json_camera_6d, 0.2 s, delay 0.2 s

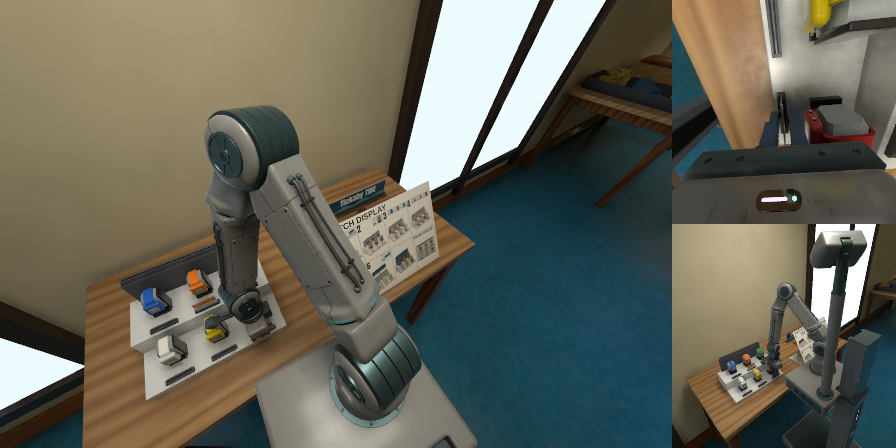R -215 303 718, 0 67 74, -49 -65 58, 14. Base. Camera 788, 0 -67 -74
{"arm": {"position": [-0.215, 0.303, 0.718], "rotation": [-0.869, 0.368, -0.330, -0.495, -0.646, 0.582], "gripper": 0.014}, "base": [0.000, 0.000, 0.000]}

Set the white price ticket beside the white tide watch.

{"arm": {"position": [-0.214, 0.276, 0.690], "rotation": [-0.870, 0.368, -0.330, -0.494, -0.647, 0.581], "gripper": 0.014}, "base": [0.000, 0.000, 0.000]}
